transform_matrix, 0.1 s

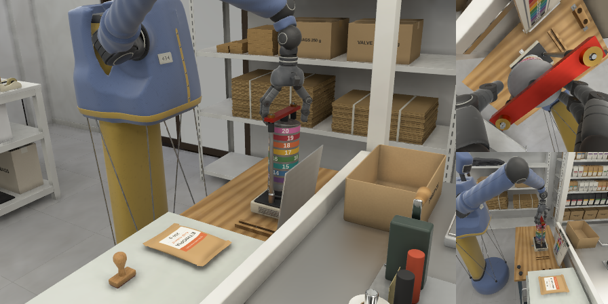R 720 -114 1091, -3 -4 -100, -70 -71 5, 109, tips 0 -67 177, 15 65 178, -15 64 178. Base. Camera 1409 -1475 1556, -53 77 -36, 83 55 -4
matrix: 0.710 -0.703 -0.032 0.720 -0.704 -0.709 -0.036 -0.114 0.002 0.048 -0.999 1.091; gripper: 0.109; thumb: 0.000 -0.067 0.177; index: 0.015 0.065 0.178; middle: -0.015 0.064 0.178
base: 0.000 0.000 0.000

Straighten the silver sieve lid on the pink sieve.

matrix: 0.710 -0.700 -0.072 0.720 -0.704 -0.707 -0.071 -0.115 -0.001 0.101 -0.995 1.087; gripper: 0.106; thumb: 0.000 -0.068 0.177; index: 0.015 0.059 0.178; middle: -0.015 0.063 0.178
